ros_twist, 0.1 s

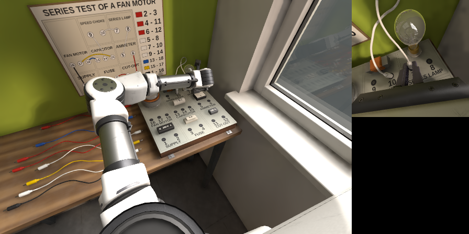R 849 -327 68, 73 -7 -68, -10 -100 0, 11. Base. Camera 243 -28 567, 63 -24 -74, -35 -94 0

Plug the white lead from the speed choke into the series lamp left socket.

twist: {linear: {x: -0.006, y: -0.003, z: 0.020}, angular: {x: 0.00, y: 0.00, z: 0.00}}
gripper: {position: 0.000}
cmd_vel: {linear: {x: 0.000, y: 0.000}, angular: {z: 0.00}}
